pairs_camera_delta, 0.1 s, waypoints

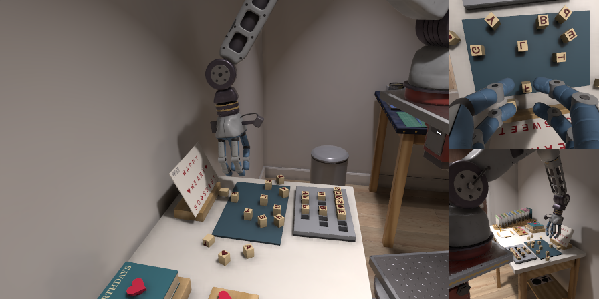R 35 50 850, 17 95 26, -35 30 -89, 22, tips 18 -19 146, 18 19 146, -18 19 146, -18 -19 146. Base. Camera 491, -6 -91 -40

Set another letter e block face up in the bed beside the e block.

position x=-14 y=+13 z=+26 rotation rx=-2.5 ry=-8.2 rz=-7.0 grip=+1 thumb thumb_x=+0 thumb_y=-1 thumb_z=+0 index index_x=+0 index_y=+0 index_z=+0 middle middle_x=+0 middle_y=+0 middle_z=+0 ring ring_x=+0 ring_y=+1 ring_z=+0 | base forward=+0 left=+0 turn_left=+0.0
